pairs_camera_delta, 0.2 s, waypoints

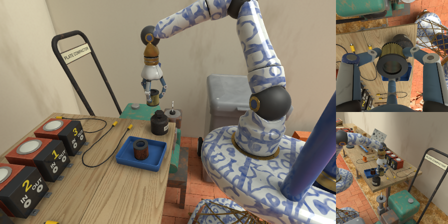R -69 -71 797, -2 85 53, 71 38 -59, 52, tips 0 -33 146, 30 16 146, -30 17 146. Base. Camera 536, 1 -84 -54

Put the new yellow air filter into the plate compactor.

position x=+36 y=-30 z=+46 rotation rx=+0.4 ry=-0.2 rz=+0.3 grip=-15 thumb thumb_x=+0 thumb_y=+8 thumb_z=-2 index index_x=-10 index_y=-7 index_z=-3 middle middle_x=+10 middle_y=-6 middle_z=-3 | base forward=+0 left=+0 turn_left=+0.0
